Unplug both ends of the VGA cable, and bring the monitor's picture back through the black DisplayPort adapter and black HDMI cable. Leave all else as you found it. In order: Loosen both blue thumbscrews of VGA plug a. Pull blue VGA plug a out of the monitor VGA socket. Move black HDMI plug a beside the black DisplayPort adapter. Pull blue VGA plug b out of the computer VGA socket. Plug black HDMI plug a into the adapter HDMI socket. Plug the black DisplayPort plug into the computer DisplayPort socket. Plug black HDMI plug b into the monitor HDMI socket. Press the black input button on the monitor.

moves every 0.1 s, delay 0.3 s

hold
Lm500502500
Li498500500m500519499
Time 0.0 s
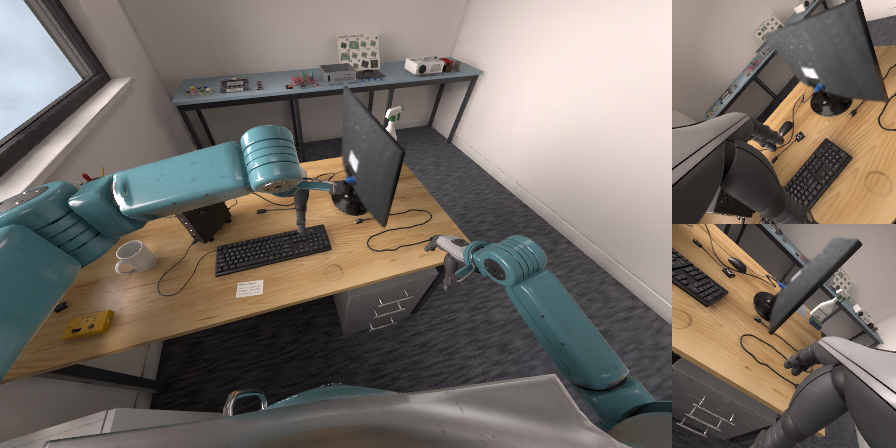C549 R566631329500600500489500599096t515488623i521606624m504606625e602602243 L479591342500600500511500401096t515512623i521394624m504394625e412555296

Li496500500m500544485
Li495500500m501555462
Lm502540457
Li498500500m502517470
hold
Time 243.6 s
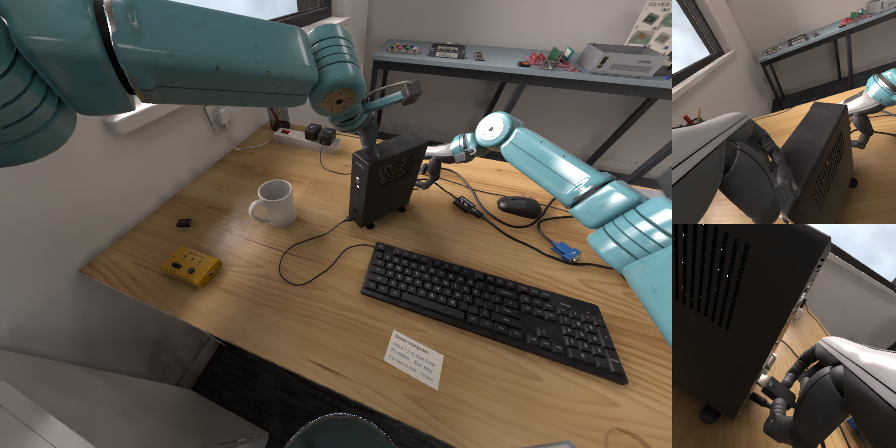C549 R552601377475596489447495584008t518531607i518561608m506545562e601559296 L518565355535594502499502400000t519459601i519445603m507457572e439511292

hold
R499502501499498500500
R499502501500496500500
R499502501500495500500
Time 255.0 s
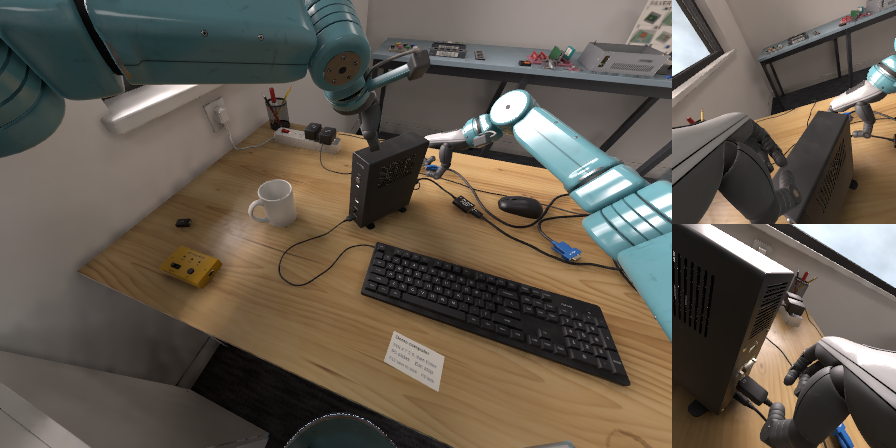C549 R559591381475596487440495580016t518526607i517568608m506543574e595552300 L518557353534594500499500400001t518465606i518441608m507457573e439508290

hold
L500501500
R500500500 L500500500
R503498502 L500496500501500500500
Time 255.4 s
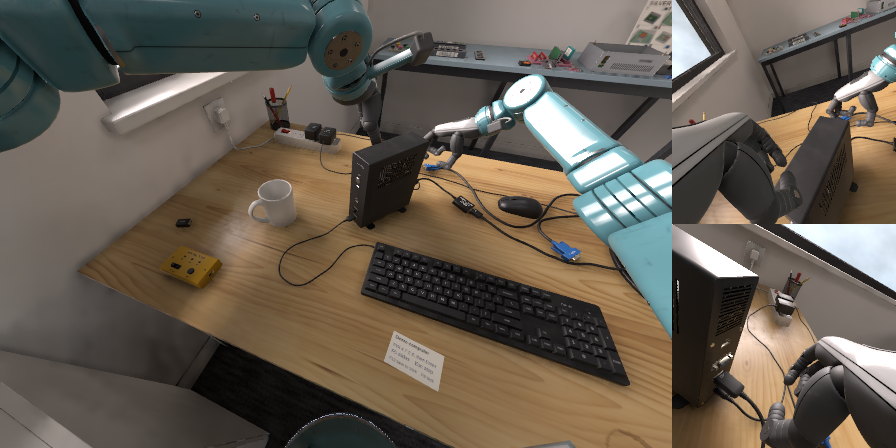C549 R563589383476596487439496579016t518526607i517568608m506543574e593550302 L518555354534594500500500400002t518466606i518440608m507457574e439508290

R507495504 L501491501502500499500
R506495503 L501492501502500499500
hold
hold
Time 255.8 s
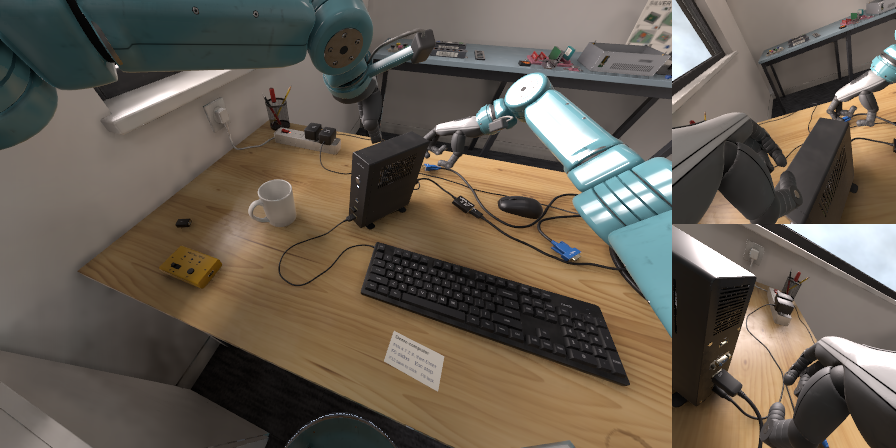C549 R565588384476596487439496579016t518526607i517568608m506543574e592549302 L518553354534594501499501400002t518466606i518440608m507457574e439507290

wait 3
R500501499 L500502501
R500500498
R500500499
hold
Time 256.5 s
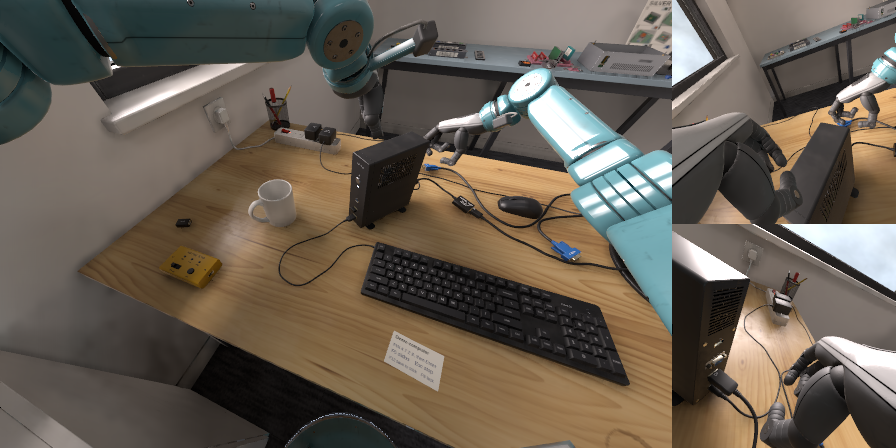C549 R565587384476596487439496579016t518526607i517568608m506543574e592548303 L518553354534594502500502400002t518466606i518440608m507457574e439507290

hold
hold
Lt500502503i499497504
Lt500511511i497486513
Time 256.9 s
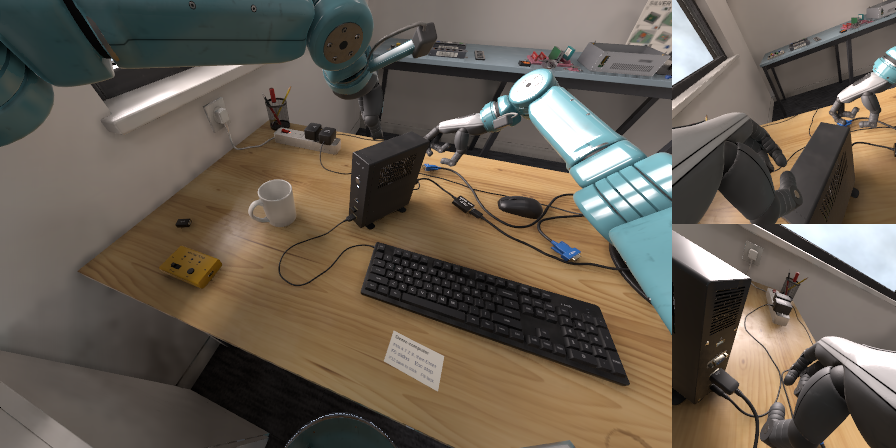C549 R565587384476596487439496579016t518526607i517568608m506543574e592548302 L518553354534594502500502400002t518466606i518440608m507457574e439507290

Lt499527518i496469517
Lt499535514i497465511
Lt500530506i501473502
Lt499520500i502487499
Lt498510499i501492499
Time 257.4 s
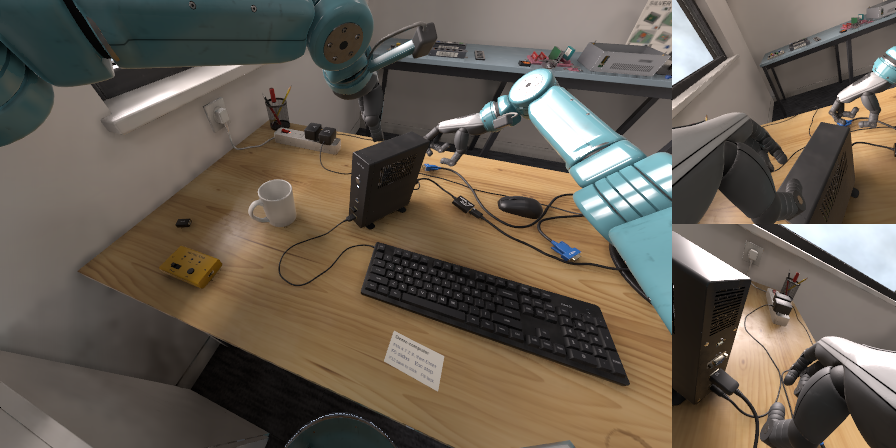C549 R565587384476596487439496579016t518526607i517568608m506543574e592548302 L518553354534594502500502400033t518484622i514417625m507457574e439507290

Lt498505498
Lt499502499
Rt500499500i500501500 Lt499497501i500501501
R502500493499501501500t499497500i499503500 L492499500499499496500t500490501i500505501
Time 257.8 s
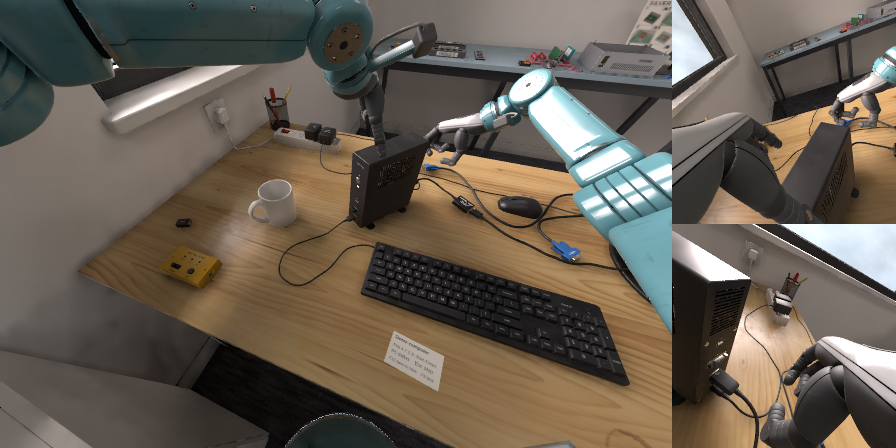C549 R565587384476596487439496579016t518526607i517568608m506543574e592548302 L518553354534594502500502400070t516510624i515395624m507457574e439507290

R503500484498503501500 L481498500496497492500t500484501i500511501
R506499471496506501500 L466499500495496488500i500515501
R507498460494508502500 L454501500496495486500t500489500i500512500
R508498451494510504500 L446507500498495487500t500488500i500511500
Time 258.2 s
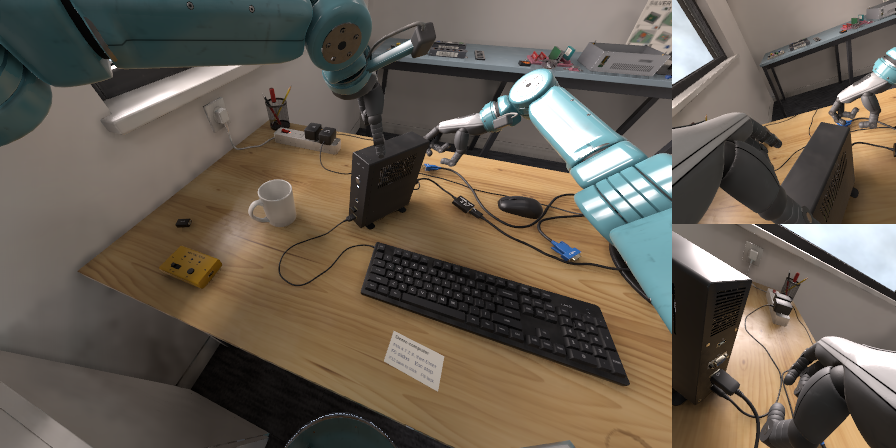C549 R566587382475596486440496580018t517524607i517570608m506543574e597550299 L516553354538593501501501400061t515504625i515399625m507457574e433508290

R508499447496511505500e549499449 L444512500500496489500t500486500i500511500e445511484
R510499445497512506500 L445517500501497491500t500488500i500512500e450514482
R511497445497513506500 L446520499501498491500t500499500i500504500e452521480
R510495446497513506500 L449525498501498492500t500493499i500508499m500500499e457523479
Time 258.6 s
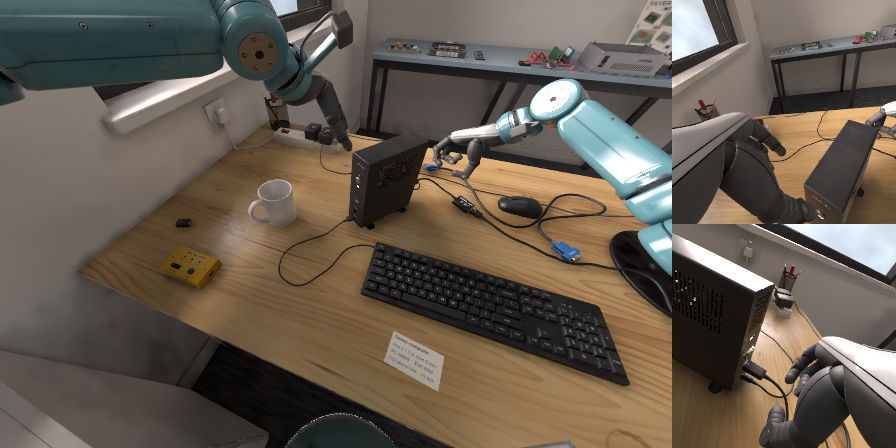C549 R569586365470594483451500587020t517523607i517571608m506543574e618553282 L497554354555584501508496400037t515488625i515416625m507457574e410513285

R510494446498513505500 L453525497503498493500t499500500i500503500m499500500
R509495447498514505500 L464522496503498495500t500497500i500504500
R507496451499514504500 L474515497502499497500t500495499i500506499
R505498461499511503500 L486509498501499498500t500501500i499500500
